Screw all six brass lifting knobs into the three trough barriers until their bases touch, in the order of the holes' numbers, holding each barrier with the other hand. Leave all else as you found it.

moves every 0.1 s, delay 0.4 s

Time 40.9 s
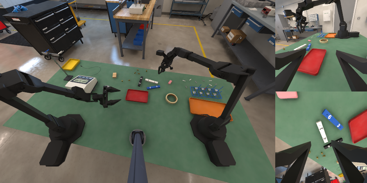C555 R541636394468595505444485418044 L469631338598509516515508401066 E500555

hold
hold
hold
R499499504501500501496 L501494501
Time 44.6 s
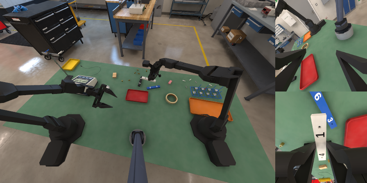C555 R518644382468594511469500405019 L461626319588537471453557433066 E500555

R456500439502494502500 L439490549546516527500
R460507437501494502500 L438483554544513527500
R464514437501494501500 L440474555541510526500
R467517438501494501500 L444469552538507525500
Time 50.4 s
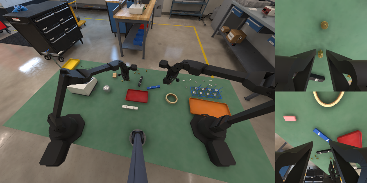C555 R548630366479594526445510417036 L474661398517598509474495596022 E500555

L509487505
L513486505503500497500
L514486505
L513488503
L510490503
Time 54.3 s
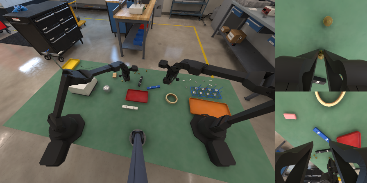C555 R546630366478594526450512414033 L475663397517598508474497597010 E500555

R444469494515454498496 L523446442486523469500
R444469491516454498500 L525442440487523462500
R444469488517454498500 L525438443488521458500
R444469484517454499500 L522435449492516454500
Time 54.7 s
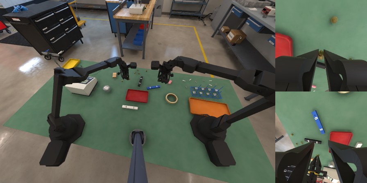C555 R532624366472593525493524403031 L477651389528596496487507599010 E500555

R446470482517454499500 L519434457495511453500
R449470481517456499500 L515434467499505452500
R453471481517459500500 L512437477502500455500
R461474483514467501500 L507446487503497462500
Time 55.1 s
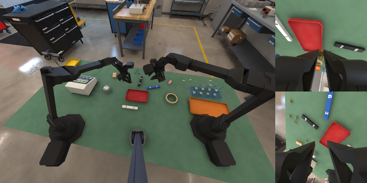C555 R516618363464591523543538418027 L484639370556577470520522595010 E500555

R470478486511476502500 L503456495503495472500
R481483492507486502500 L501467499503495482500
R489486496
L499479501502498494500
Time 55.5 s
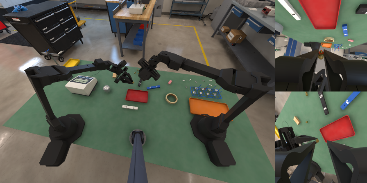C555 R501612357457588518576546455027 L489625358582543463537510592010 E500555

R496487499502498503500 L499482501
R496487499
hold
R496488500
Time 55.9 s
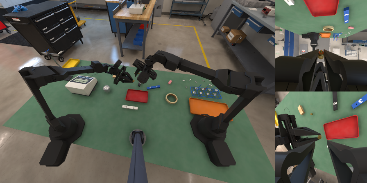C555 R496610355455588517583548471027 L490619357590528466534503594010 E500555

R494490502503500503500
R491493504503500503497
R486498506504501503500
R483502505504501503500
R482503504504501503500
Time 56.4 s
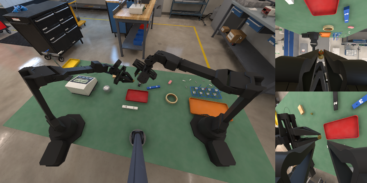C555 R496610355455588517583548472027 L490619357590528466534503594010 E500555

R484501503
R488496502503500503500
hold
hold
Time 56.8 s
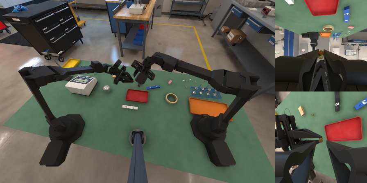C555 R493613357455587519583549472024 L490619357590528466534503594010 E500555

hold
R494488499501500503500
R493489498
R493491498500500503500
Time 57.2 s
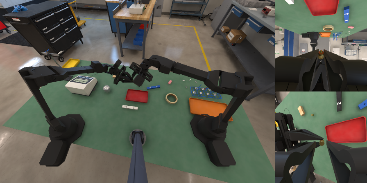C555 R491616357455587521583549472024 L490619357590528466534503594010 E500555

R492493498
R492493498
hold
hold
R494488499
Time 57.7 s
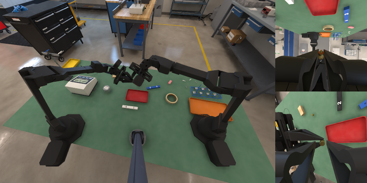C555 R491617357455587520583549472024 L490619357590528466534503594010 E500555

R495488499501500503500
hold
hold
R496488499
R496489500501500502500
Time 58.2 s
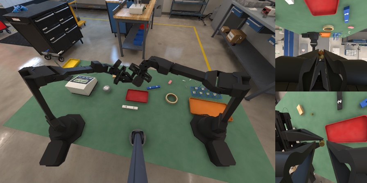C555 R490618357456587520583548472024 L490619357590528466534503594010 E500555

R497490500
R498490500502500501500
hold
hold
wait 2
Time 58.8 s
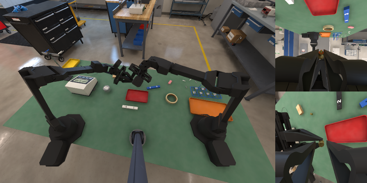C555 R490619357456588519583548472024 L490619357590528466534503594010 E500555

R496488499501500503476
hold
hold
hold
hold
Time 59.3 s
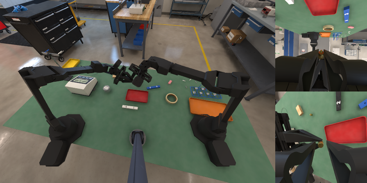C555 R490619357457588520584547472024 L490619357590528466534503594010 E500555

hold
hold
hold
L499484501503499497516
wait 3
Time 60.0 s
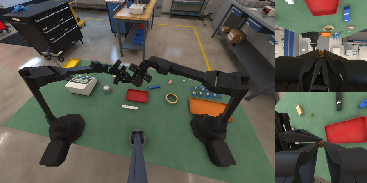C555 R490619357457588520584547472011 L490619357590528466534503594010 E500555

hold
hold
R501477499502500504500 L494484502503500497500
R506467500503500505500 L488486502
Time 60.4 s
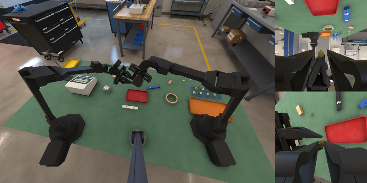C555 R490619357457588520584547472011 L490619357590528466534503594026 E500555

R515464501504499503500 L480491503503499498500
R526464504505497501500 L474497501503497499507
R536474511507493498500 L475506491503495501500
R543483517510490496500 L479515479503492503510
R547491521511488494500 L482523466503491506500
R549495520512487493500 L482529458504490508503
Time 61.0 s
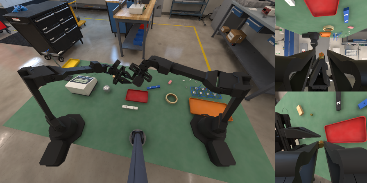C555 R491617357457588520584548473011 L488619358590528466534503594026 E500555

R551500518511485492500 L479533454504491510500
R554502516511485491500 L475535455504491512500
R556504514511484491500 L471533458504492512500
R556505511510484491500 L470530461504494511500
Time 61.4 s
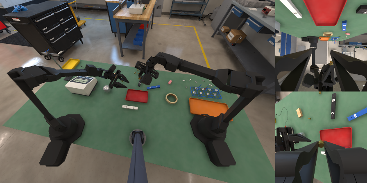C555 R503615360461589522589543485011 L480627353591533473527503596041 E500555

R555505508509484491500 L474522469503496509500
R554506505509484491500 L481514478503497506500
R553506502508484491500 L489505488
R550506500507485492500 L496499494502499501500
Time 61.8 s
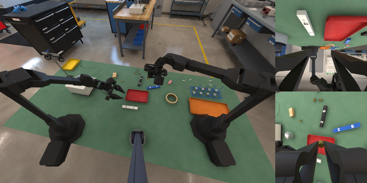C555 R519620365468591525595532506011 L472641339587546482518504598044 E500555

R541504499506488494500
R530501500505492496500
R517497500504495498500
hold
